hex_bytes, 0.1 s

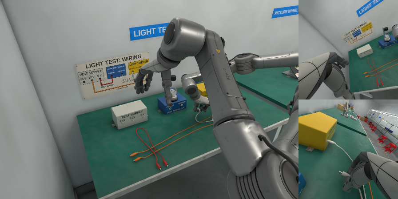R 294 742 1051, -11 99 13, 99 9 11, 0, tips 18 41 122, 19 62 122, 7 48 68, -11 47 60. L 12 324 562, 0 100 0, 68 0 -73, 104, tips 9 10 133, 25 -112 135, 7 -113 135, -11 -113 131. Base. Camera 777, -2 52 85, 100 4 0

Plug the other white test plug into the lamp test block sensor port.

800800800800800800FFF800800800800800800800800800800800800800800800800800800000800800800800800800800800800800800800800800800
